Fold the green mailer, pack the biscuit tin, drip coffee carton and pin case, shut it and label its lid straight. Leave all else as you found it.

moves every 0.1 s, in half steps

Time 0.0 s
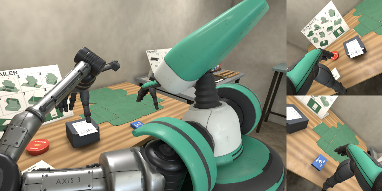C521 R516596470501600500424501566096t515488623i521606624m504606625r487607622l472604602e603585487 L454576398500600500576500434096t515512623i521394624m504394625r487393622l472396602e451562306

hold
R487522505500506500500t500505501i500495501m500495500r500495500l500497502
R470558513500514500500
R456586519500518502500m500495500r500495500l500497502 L500500500
R451594521500520502500t500505501i500497500m500499500l500498501
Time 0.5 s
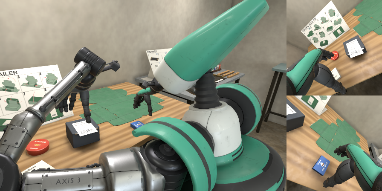C521 R511606472501600500430501571093t515493624i521601625m504602625r488602622l472601604e600590486 L454576398500600500576500434096t515512623i521394624m504394625r487393622l472396602e451562306

R464570516500516502500t500501500i500499500m500499500
R483534506
Rt500498500i500501500
Ri500501500
hold
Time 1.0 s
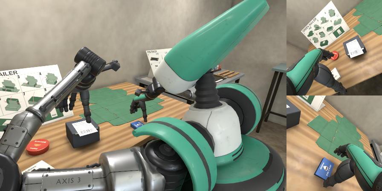C521 R506615474500600500435500576093t515493624i521600625m504601625r488601622l472600605e598594485 L455576398500600500576500434096t515512623i521394624m504394625r487393622l472396602e451562307

hold
R502526500500502500500
R502552498500504500500
R502556496
R500542498
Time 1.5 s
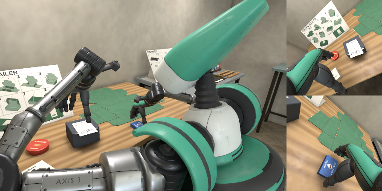C521 R507624474500600500436501577093t515493625i521600625m504601625r488601622l472600605e600597484 L454576398500600500576500434096t515512623i521394624m504394625r487393622l472396602e451562306

R500536500
R500534500
R500520500
R502508500
hold
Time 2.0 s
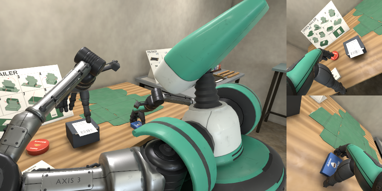C521 R507630474500600500436500577093t515493625i521600625m504601625r488601622l472600605e602598483 L454576398500600500576500434096t515512623i521394624m504394625r488393622l472396602e451562306

hold
Rt500502500i500497500m500497500r500497500l500501500
Rt500507500i500491500m500492500r500492500l500497502
Rt500511500i500488500m500488500r500488500l501493503
Rt500510500i500488500m500488500r500488500l501490504
Rt500510500i500488500m500488500r500488500l500492503
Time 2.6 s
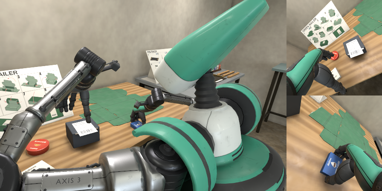C521 R507630474500600500436500577071t515503625i521588625m504589625r488589622l473594607e602598483 L454576398500600500576500434096t515512623i521394624m504394625r488393622l472396602e451562306

Rt500510500i500488500m500488500r500488500l500491502
Rt500499500i500501500m500496500r500492500l500492501
Rt500518500i500494500r500499500
Rt501538496i500487499m500496499r500498499
Rt502551489i499477496m500491498r500496499
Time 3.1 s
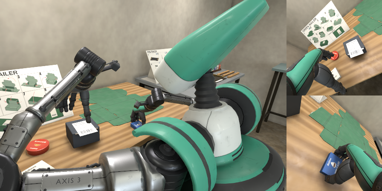C521 R507629474500600500436500577064t516506625i521585626m504585626r487585622l473583609e602598483 L454576398500600500576500434096t515512623i521394624m504394625r487393622l472396602e451562306

Rt502547489i499476496m500489497
Ri499473495m501486497l500498500
Rr501493500
Rt501544489
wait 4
Rt500545489
hold
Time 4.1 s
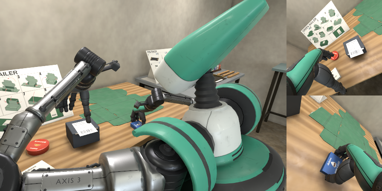C521 R507629474500600500436500577062t516508625i520585625m504585625r487584622l473581609e602598483 L454576398500600500576500434096t515512623i521394624m504394625r488393622l472396602e451562306

hold
hold
R500496500
R500484500
R500468500e493486507
R500448498e487480509
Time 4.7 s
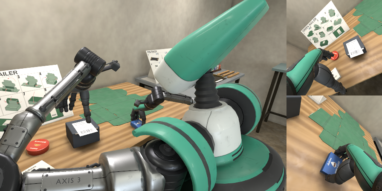C521 R507628474500600500436500577062t516507625i520585625m504585625r487584622l473581609e601597483 L454576398500600500576500434096t515512623i521394624m504394625r487393622l472396602e451562307

R500432498e481478510
R500418498
R502412500t499545489i500473496
R502408500
R500414498e471464511
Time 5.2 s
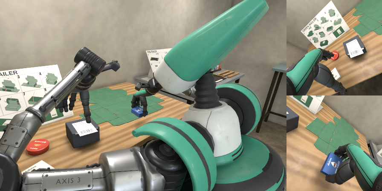C521 R507606474500600500436500577062t514507625i521584625m504585625r487585622l473581609e595591486 L454576398500600500576500434096t515512623i521394624m504394625r487393622l472396602e451562307

R500446498e483468508
R500478500
hold
hold
Rt502545489i499474496r501493499
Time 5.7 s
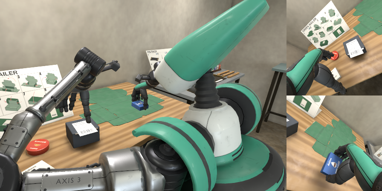C521 R507599474500600499436501577062t514507625i521584625m504585625r487585622l473581609e592587487 L454576398500600500576500434096t515512623i521394624m504394625r487393622l472396602e451562306

B501494500
B503485499
B505473498
B507462497
B509452497
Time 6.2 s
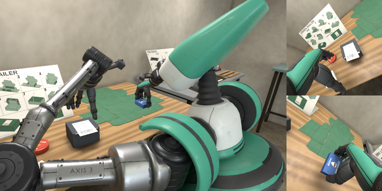C521 R512599482500600500437500577062t514507625i521584625m504585625r488585622l473581609e598587496 L459576407501600500575500434096t515512623i521394624m504394625r487393622l472396602e456562316

Rt503545489m500486498 B511444497
B512438496
B512434496
B513432495
B513431496
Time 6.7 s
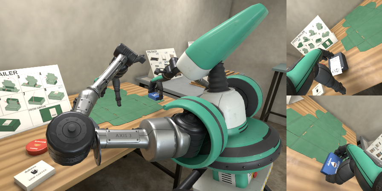C521 R530599511500600500438500578062t514507625i521584625m504585625r488585621l473581609e616587523 L477576436500600500574500433096t515512623i521394624m504394625r488393622l472396602e472562345

B513432496
B512436496
B511443496
B509451497
R499498494502500500500 B507460497
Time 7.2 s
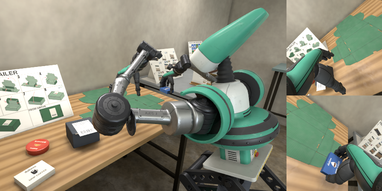C521 R549600539500600499439501579062t514507625i521584625m504585625r488585621l473581609e635587549 L494576465500600500573500432096t515512623i521394624m504394625r488393622l472396602e488562374

B505470498
B503482499
hold
Rt504545489
hold
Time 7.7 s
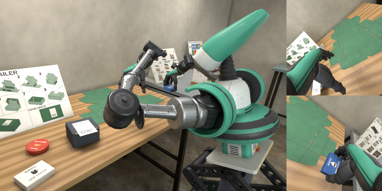C521 R554600546500600500439500579062t515507625i521584625m504585625r488585621l473581609e640587556 L499576473500600500573500432096t515512623i521394624m504394625r487393622l472396602e492562381

R500498500
hold
hold
hold
R478504538500498500500 L462516512498500498500t500499500i500501500m500501500r500501500l500501500
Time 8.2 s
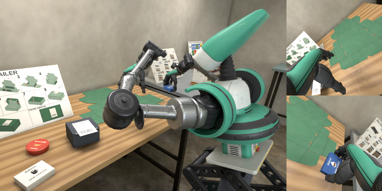C521 R554599546500600500439500579062t516507625i521585625m504585625r488584621l473581609e640587556 L499576472500600500573500432096t515512623i521394624m504394625r487393622l472396602e492562381

R457510580 L429530526496502498500t500494501i500506501m500507500r500507500l500505503
R444514605500496500500 L408542534496502496500t500489501i500511501m500512500r500512500l500508504
R444514605 L408542536496502496500t500485501i500514501m500512500r500512500
R447512603502496502500t501545489r500494500 L408540532496502498500t500487500i500512500m500512500r500512500l501507503
R447510601502496502500 L410538532496502498500t500488500i500511500m500512500r500512500l501506503
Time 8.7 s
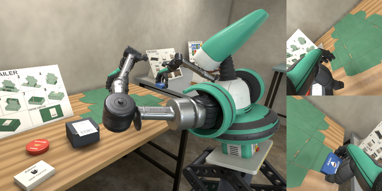C521 R542603570501600499437501577062t516507625i521585625m504585625r488584621l473581609e635588556 L478585480504600496572494431074t515497624i521410626m504407625r488407622l472404606e490567385

R445510603502496502500e458490499 L408538532498502498500t500489500i500511500m500512500r500512500l500510503e493508529
R445512603 L408540534498502498500t500493500i500505500m500505500r500505500l500510502e492506535
R447516603502498502500 L410540536498502498500t500495500i500505500m500505500r500505500l500505501e491508543
R449524601502496502500 L413542541498502498500t500495500m500501500l500503499e492510551
R449538595 L416546547498502500500t501482498i500510499m500505499l499500498
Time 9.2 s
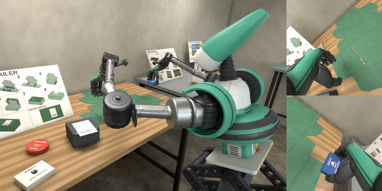C521 R528608595501600499434501575062t516507625i521585625m504585625r487584622l473581609e621585555 L455596489508599493570490430052t515486624i521420626m504419625r488419622l473417611e488569396

R452550589 L422546554t500497500i500502500m500501500l499497498
R457566584504500502500t500545489 L429550559t500504500i500499500m500501500l499499499
R464572575 L437548558
R477560550 L462530538l500502500
R489542523 L486510517
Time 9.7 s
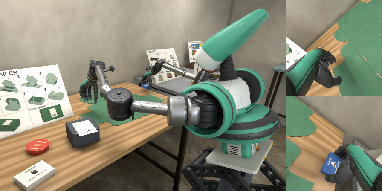C521 R519624614501600499433501574062t515507625i521585625m504585625r487585622l473581609e604583549 L439608502508599492570488429049t515485624i521421625m504420625r488420622l472418609e489572413

R497528506
R500526500
R500518500
hold
hold
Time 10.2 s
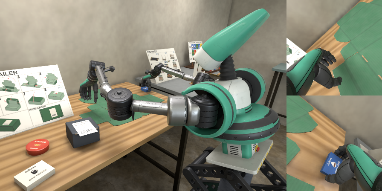C521 R518630615500600500433500575062t515507625i521585625m504585625r487585622l473581609e604585549 L438608502507599492570490429050t515486624i521421625m504420625r488420622l472418609e489572414

L500498498
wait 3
L502498500
hold
hold
L500498500
hold
Rt499524497i500486499m500493499r500497500
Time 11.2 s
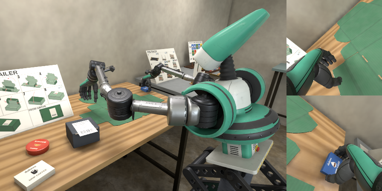C521 R518630615500600500433500575062t515507625i521585625m504585625r487585622l473581609e604585549 L438607502507599493570490429050t515486624i521421625m504420625r488420622l472418609e489572414

Rt500499500i500499500m500499500r500499500
Ri500501500m500501500r500501500l500501500
Rt500499500i500502500m500502500r500502500l500502500
Ri500503500m500503500r500503500l500503500
Rt500499500i500503500m500503500r500503500l500504500
Rt500493500i500508500m500508500r500508500l500511498
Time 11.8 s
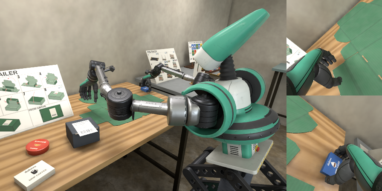C521 R518629615500600500433500575069t515503625i521588625m504588625r487588622l472585609e604585549 L438607502507599493570490429050t515486624i521421625m504420625r488420622l472418609e489572414

Rt500492500i500510500m500509500r500509500l500512497
Rt500495500i500507500m500506500
Ri500502500
Rt500501500i500499500
Rt500501500
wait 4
R502488500
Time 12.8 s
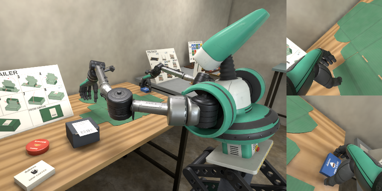C521 R518629615500600500433500575083t515497625i521596626m504596626r487596622l472596606e604585549 L438607502507599493570490429050t515486624i521421625m504420625r488420622l472418609e489572414

R502468500
R500452496
R500448486
R498458466496498498500
R497472437494496495500
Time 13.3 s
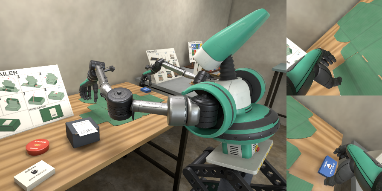C521 R518620614500600500433500575083t515497625i521596626m504596626r487596622l472597606e605583550 L438607502507599493570490429050t515486624i521421625m504420625r488420622l472418609e489572414

R493482415493496493500e523510511
R494488407493496491500
R494486407493494493500
R494486407493494493500
R496490425493496493500
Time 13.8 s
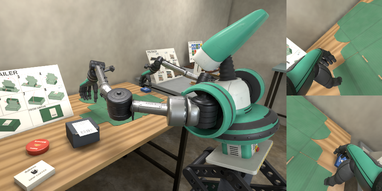C521 R516615590505600495430508571083t515497625i521596626m504596626r487596622l472597606e609586551 L438607502507599493570490429050t515486624i521421625m504420625r488420622l472418609e488572414

R496496459
hold
hold
hold
R500532504t500505500i500495500m500495500r500495500l500498501 L489536511e502506514
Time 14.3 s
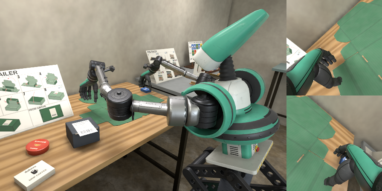C521 R516615585508599493430511571083t515497625i521596626m504596626r487596622l472597606e609586551 L438607502507599493570490429050t515486624i521421625m504420625r488420622l472418609e488572414

R499562508t500510500i500490500m500489500r500489500l500493503 L476576521e505520529
R499574510t500511500i500489500m500488500r500489500l500491503 L473596523
R497560506t500510500i500489500m500488500r500489500l500489502 L480588518
R498540502t500509500i500496500m500495500r500495500l500495500 L491566507
R502528498t500503500i500496500m500496500r500495500l500496500 L498544500
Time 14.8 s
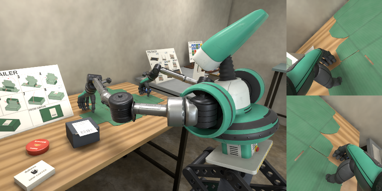C521 R515630586508599492430511571055t515511625i521582626m504581626r487582622l472584609e610592550 L434627507507599492570489429050t515486624i521421625m504420625r488420622l472418609e490579420

R502514498t500502500i500497500l500498500 L500520500
Rt500501500
Rt501515498i500491499m500495499 L500512500498500498500
Rt502529494i500483498m501491498l500499500
Rt502531492i500481497m501491498
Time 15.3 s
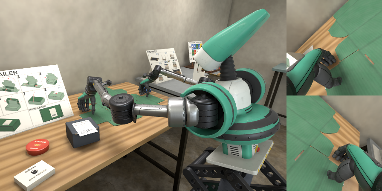C521 R515630586507600493430509571036t516525623i521576625m504576625r487580622l472582609e610593550 L433628507507600494570491429049t515486624i521422625m504421625r488420622l472418609e490580420

R504508498t499489501i500503501m500503501 L504510496i501498500
R517502492i500513502 L517508488i501498501
R532500483i500518502m499509502 L534504480
R545504477i500514501m500507501 L549504471
R553506474i500508500m500503500 L556506466e494498441
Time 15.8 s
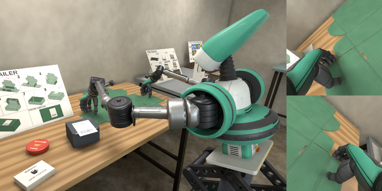C521 R520630583506600494430509571052t515515624i521584626m504581625r487580622l472582609e616595551 L439628504506600494570491429052t515486624i522418626m504420625r488420622l472418609e489581413

R562506468498498498500i500502500 L563506461496498498500i500503500e497496437
R568508463i500498500m500498500e571504512 L569506457e499496437
R573508460i500495500m500497500 L575506454i500504499m500501500
R575508458496498496500i500493500 L580506452
R579508454i499492500m500496500 L584506451498498496500i499504499
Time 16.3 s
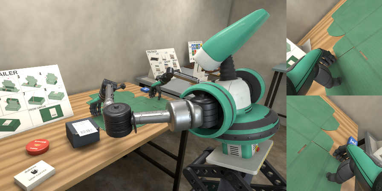C521 R535630575506600494429508570055t515514624i521587625m504582625r487580622l472582609e635596554 L454628494506600493571491430051t515486624i521420625m504420625r488420622l472418609e489580396

R583510455496498496500i499492499 L586506449i499503500
R584510453i499493499 L586504449
R584510453i500493499 L586504449496498498500
R581510455496498496500i500496500 L584506451
R579510456 L582506451e515490455
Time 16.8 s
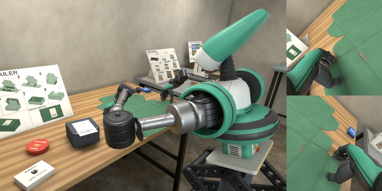C521 R556630563506600495428508569049t515514624i521577624m504579625r487580622l472582609e656593552 L477628481506600494572491431050t515486624i520421625m504421625r488420622l472418609e492579381

R577510458i500499501 L578506452e514486459
R573512460 L573506456i501502500
R566512463i500500501m499498501 L567506461496498498500
R560512466 L562506464
R554514470494498495500 L554506468
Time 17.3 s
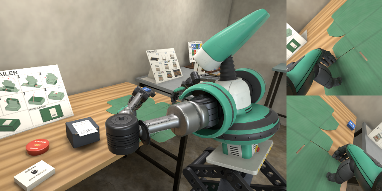C521 R571629554505600495427507568050t515514624i521579625m504580625r487580622l472582609e673581548 L493628472506600494573491432050t515486624i521421625m504421625r488420622l472418609e495577372

R545514475i500499500 L545506473
R530514483m500497501 L528506483
Li500502501
hold
Lm500500501
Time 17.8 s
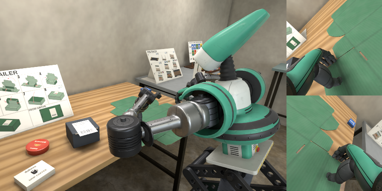C521 R578629550505600495426507567050t515514624i521578625m504580625r487580622l472582609e679575545 L500628467506600494573491432050t515486624i521421626m504421625r488420622l472418609e497576370

L502506498
R506506497i501500500 L502498498498500498500i500501500
R506494497m501497500e498490498 L502488498m500500499e504490498
R504478496i500501500e500480496 L502472498e508480499
R502460498500500498500e501470494 L502454498e510466497
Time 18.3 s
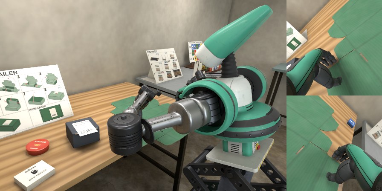C521 R579626550507600493427510567049t515514624i521579625m504577625r487580622l472582609e679573544 L500624467507600493573490432050t515486624i521422626m504421625r488420622l472418609e498575369

R502452498m500501500e501468494 L502450498500500500500i500499499e510462499
R500444498500500500500e501466492 L500444500e510460499
R500444500m499502500e501464492 L500444500e510460499
R500446500e501466492 L500448500i500499500e510460499
R500452500m500501500e501466492 L500452500e510460499
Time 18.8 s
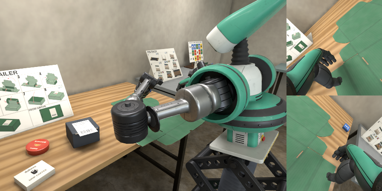C521 R579612550507600494427509567050t515514624i521579625m504579625r487580622l472582609e679564543 L500609467507600493573490432050t515486624i521421625m504421625r488420622l472418609e500564369

R500452500e499466492 L500452500e510458499
R500454500e499464492 L502452500e510458499
R500454500e499464492 L500454500e510460499
R500456500e499464492 L500456500e510460499
R500456500e501464492 L500458500e510460499
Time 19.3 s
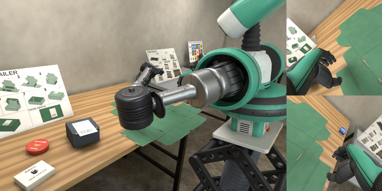C521 R579601550507600493427510568050t515514624i521579625m504579626r487580622l472582609e679555541 L500598467507599493573490432050t515486624i521421625m504421625r488420622l472418609e503554369

R500452500e499464492 L500454500e510460499
R500452500e499464492 L500452500e510462499
R500452500e499464494 L500452500e510462499
R500456498e499466494 L500456500e508464501
R500462500e499468494 L500462500e508468501
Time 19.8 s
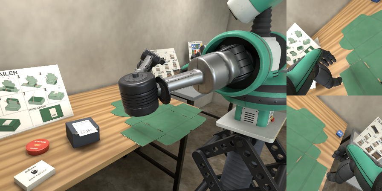C521 R579589550507600494427510568050t515514624i521579625m504579626r487580622l472582609e679545539 L500586467507600493573490432050t515486624i521421625m504421625r488420622l472418609e505544369

R498462500e499470494 L500464500e508470501
R500462500e497470494 L500462500e508470501
R500464500e497472494 L500464500e508474501
R500472500e497476492 L500470500e510478501
R500482500e497482492 L500482500e510486501
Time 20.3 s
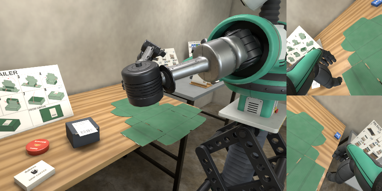C521 R579579550507600493427510568050t515514624i521579625m504579626r487580622l472582609e678538537 L500577467507599493573490432050t515486624i521421625m504421625r488420622l472418609e507537369

Le508498501
hold
hold
hold
hold
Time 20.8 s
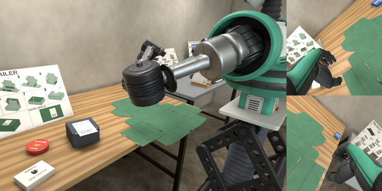C521 R579579550507600493427510568050t515514624i521579625m504579626r487580622l472582609e679537536 L500577467507599493573490432050t515486624i521421625m504421625r488420622l472418609e508537369

R488504503 L521532490506504505500
R477512506502498500500 L543566478511510509500
R471518507502498502500 L555588472515514512500
R471516507502498502500 L553586472515514512500
R471516507502498504500 L555584474515514512500
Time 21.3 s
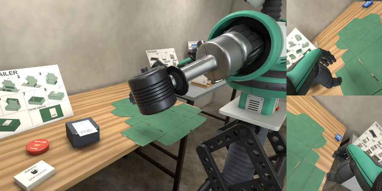C521 R573583552506600494426508567050t515514624i521579625m504579626r487580622l472582609e674541537 L510595462498600503566503425050t515486624i521421625m504421625r488420622l472418609e513538359

R471518507504498504500 L557582474515514512500
R471518507504498502500 L562578470517516512500
R471516507504498502500 L568570467517518510500
R471516507504498504500 L574558464517520510500
R473518507 L583546463517524510500
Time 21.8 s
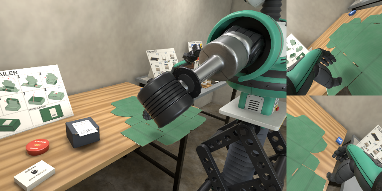C521 R565588554503600497424505565050t515514624i521579625m504579626r487580622l472582609e668546536 L528613454490598517553520417050t515486624i521421625m504421625r488420622l472418609e520540350

R471518507502498502500 L591534462517526508500
R467520508504496504500 L593526462515526508500
R448532514505494507500 L593522462515526508500
R427546520505494507500 L591520460515526508500
R413554523507494509500 L591522460515528506500e515504488
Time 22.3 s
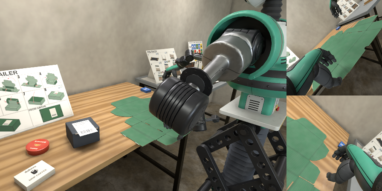C521 R554595557500600499422501563050t515514624i521579625m504579626r487580622l472582609e658552535 L549619445489594531533533411050t515486624i521421625m504421625r488420622l472418609e526540343

R417552521507494509500 L584520463515526506500
R448532513 L555512478512518503500
R479510504 L523504492
hold
R502498500502500502500
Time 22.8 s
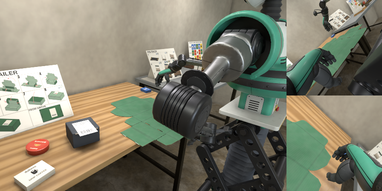C521 R543603560497600502420496560050t515514624i521579625m504579626r487580622l472582609e648556533 L561622440492591540520541411050t515486624i521421625m504421625r488420622l472418609e528541342

hold
R500500502 L498498500
hold
Lt516492501i501489500m500496502r500499500
Lt541472494i502472496m500477503r499489501l499497499
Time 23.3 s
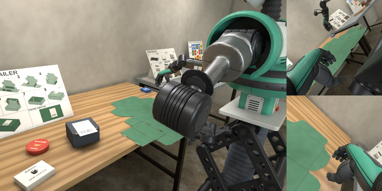C521 R543603560496600503420495560050t515514624i521579625m504579626r487580622l472582609e649556533 L561622440492591540520541411051t523483625i521415625m504418626r488419622l472418609e528541342

Lt553450478i504450483m500454496r498467497l495485496
Lt538434461i504452477m500439481r496450486l492476490
Lt499431454r496450478l490466480
Lt485454468m500476485r497472484l493477484
Lt488480486i501492492m500490491r499489491l496486489
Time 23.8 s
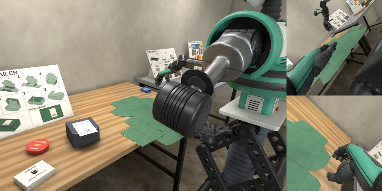C521 R543603560496600503420495560050t515514624i521579625m504579626r487580622l472582609e649556533 L561622440492591540520541411028t563401577i526362603m504354609r483361604l462384592e528541342

Lt492496499m500493494r499494493l498493493
Lt497499500m500494495
Rt516508501i501511500m500505501r500501500
Rt541527494i502530495m500518502r500512500l499504499
Rt553550478i504547485m500551493r498533497l496511497 Lm500499498
